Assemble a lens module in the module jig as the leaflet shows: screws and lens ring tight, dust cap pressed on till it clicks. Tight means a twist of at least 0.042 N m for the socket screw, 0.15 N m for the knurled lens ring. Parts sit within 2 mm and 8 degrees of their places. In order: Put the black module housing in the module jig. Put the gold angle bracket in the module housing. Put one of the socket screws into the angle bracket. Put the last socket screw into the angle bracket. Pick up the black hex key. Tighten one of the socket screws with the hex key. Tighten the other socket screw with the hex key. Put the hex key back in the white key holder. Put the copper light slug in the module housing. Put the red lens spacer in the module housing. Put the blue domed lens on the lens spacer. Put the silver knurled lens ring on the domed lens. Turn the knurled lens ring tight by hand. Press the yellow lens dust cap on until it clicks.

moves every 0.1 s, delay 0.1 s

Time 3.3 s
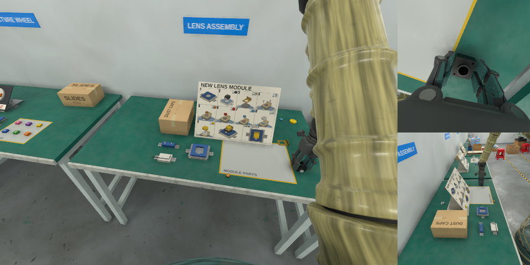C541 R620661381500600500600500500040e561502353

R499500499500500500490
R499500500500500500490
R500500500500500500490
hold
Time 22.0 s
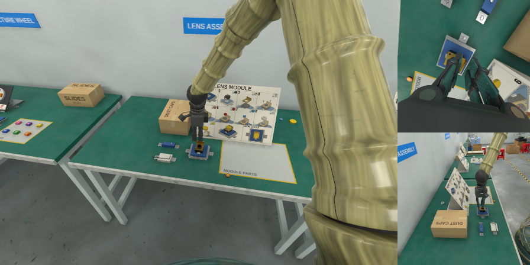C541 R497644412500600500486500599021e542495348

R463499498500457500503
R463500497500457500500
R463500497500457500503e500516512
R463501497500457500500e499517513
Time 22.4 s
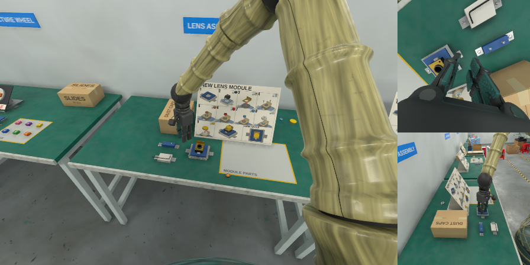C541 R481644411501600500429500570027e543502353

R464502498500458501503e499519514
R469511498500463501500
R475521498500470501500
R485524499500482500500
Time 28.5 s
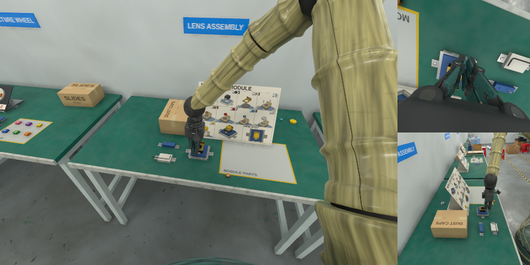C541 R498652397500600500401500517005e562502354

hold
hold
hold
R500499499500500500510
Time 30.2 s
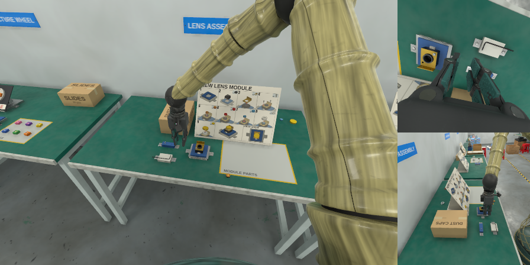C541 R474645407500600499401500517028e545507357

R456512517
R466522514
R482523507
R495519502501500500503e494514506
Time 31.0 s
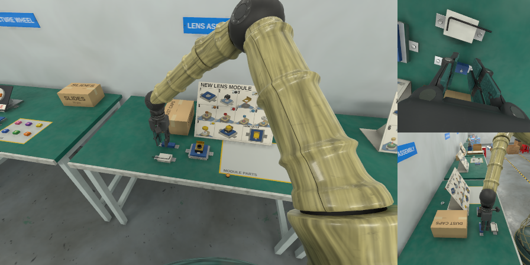C541 R456655414500600500401500517031e533519362

hold
hold
hold
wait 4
R499503500500500500496
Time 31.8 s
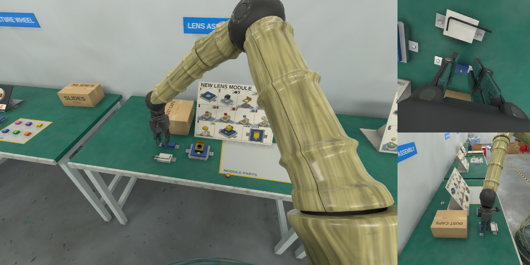C541 R456655414500600500401500517031e533519362

R499507500500500500493
R500508500
R500506500
R500503500500500500497
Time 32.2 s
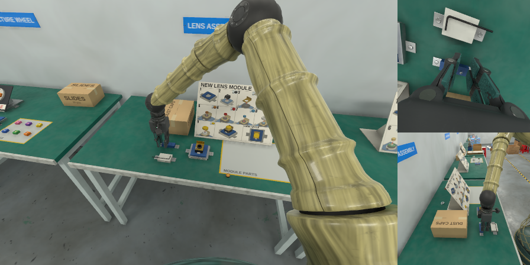C541 R456657414500600500401500517024e532521363

R500502500
hold
R500501500500500500497
hold
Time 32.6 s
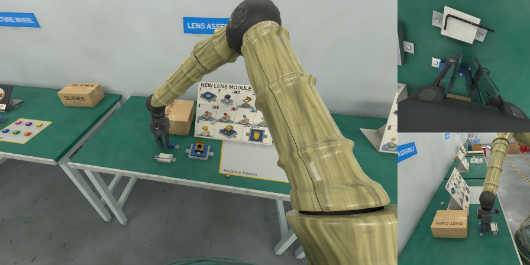C541 R456658414500600500401500517018e532522363

R500500499500500500482
hold
R500500500
hold
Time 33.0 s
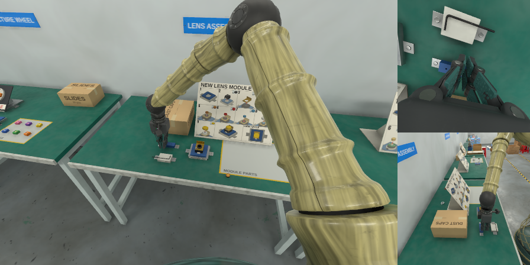C541 R456658414500600500401500517005e532522363

hold
hold
R500487500
R502473499
R518466496
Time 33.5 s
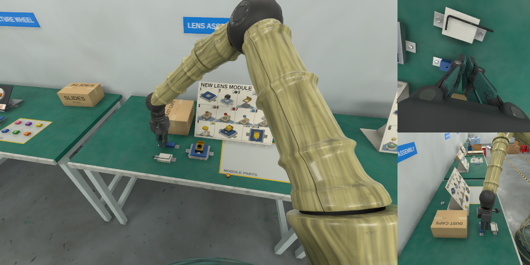C541 R457653414500600500401500517005e533518362

R536470492
R551481491
R559493489
R561499488
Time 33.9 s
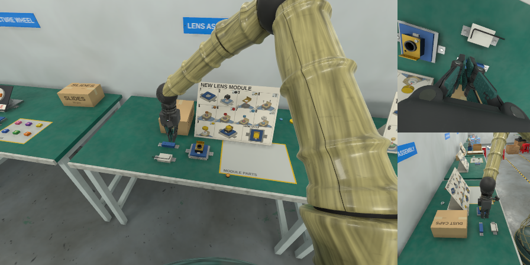C541 R477644410500600500401500517005e550507357

R561500488
R559502488
R553505490
R535511494
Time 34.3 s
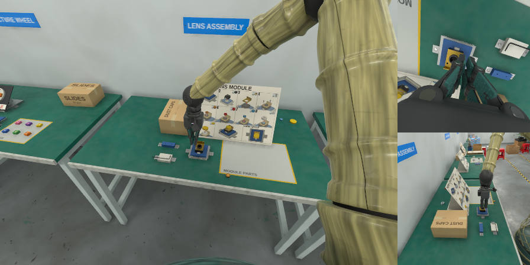C541 R502645405500600500401500517005e569502353

R515516497500500500500
R504512499
R500504500
hold
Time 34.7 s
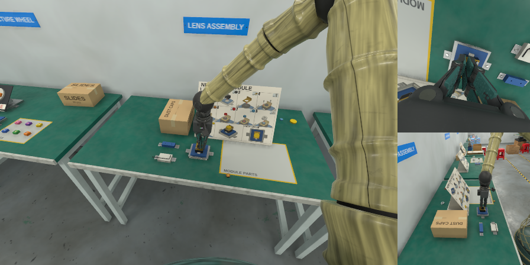C541 R506650404500600500401500517005e571504353

hold
hold
hold
hold
hold
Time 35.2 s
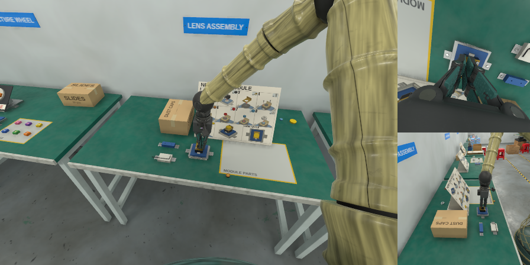C541 R506650404500600500401500517005e570504354

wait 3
R500501499
R500502499
R500502500
R499502500
hold
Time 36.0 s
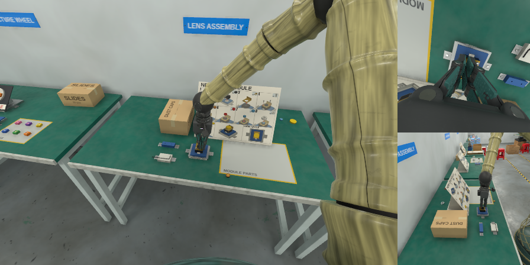C541 R506651404500600500401500517005e570504354

R500501500
R500501500
R500502500
hold
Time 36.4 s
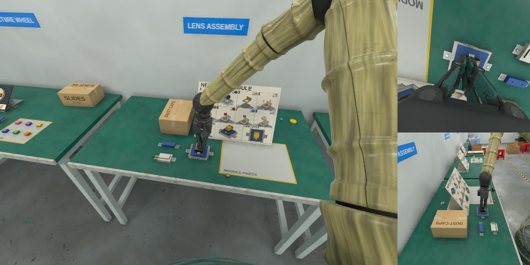C541 R506651404500600500401500517005e570504354

hold
R500500499
hold
hold
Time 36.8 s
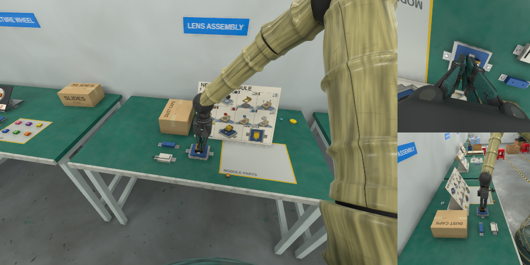C541 R506652404500600500401500517005e570505354

hold
R500500500500500500510
R500500500500500500508
hold
R499500500
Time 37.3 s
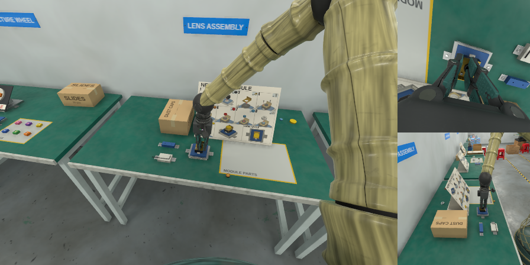C541 R506652404500600500401500517014e570505354

hold
hold
hold
R499486499500501500500
R496474499500503501500
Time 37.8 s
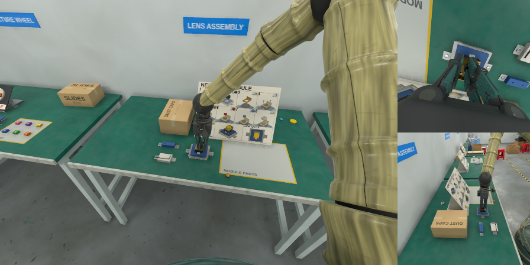C541 R506652404500600500401500517014e569505354

R481474496500515507500
R464483492500528514503
R456492491498534517500
R454497491496535519505
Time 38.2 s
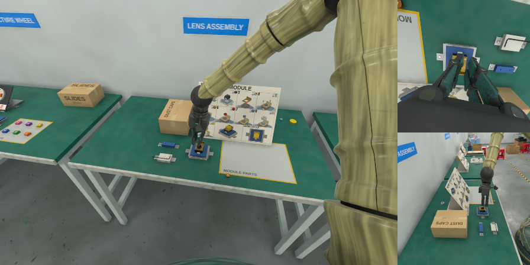C541 R495642402486599502411487544017e570499350

R454499491494536520500
R454500490492535520500
R454500490489534521500
R454500490487533522503
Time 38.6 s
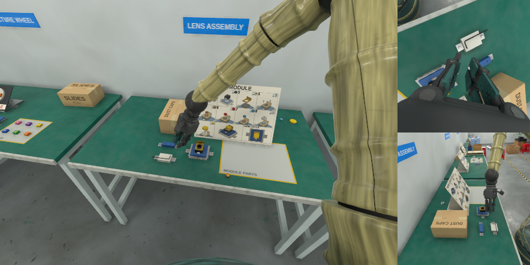C541 R475642398461592507452473584020e567501352

R455500491484532522500
R455502491483530522500
R460512492484525520500
R468523493486520516500
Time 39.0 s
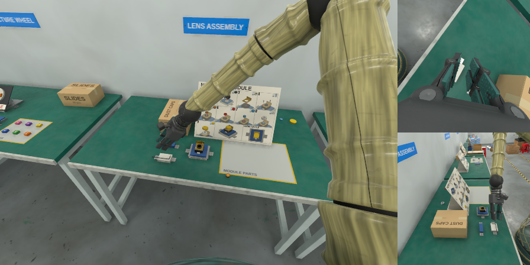C541 R456642394438578511502488599023e570514360

R482527496491511510500
R494524498
R499514499
R500505499500500501500
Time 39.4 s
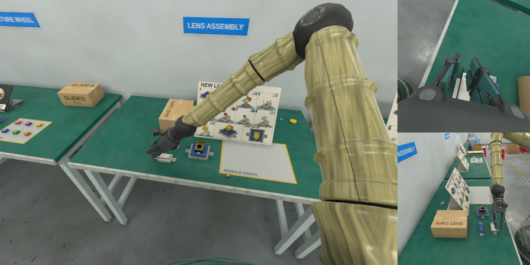C541 R449653392431571512516500599023e572527366

hold
hold
hold
hold
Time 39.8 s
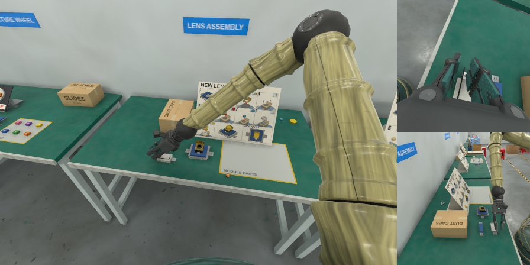C541 R449653392430571512516500599023e573528367

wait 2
R499506502500501500494
R499512504500501500489
R499513505
R499510504
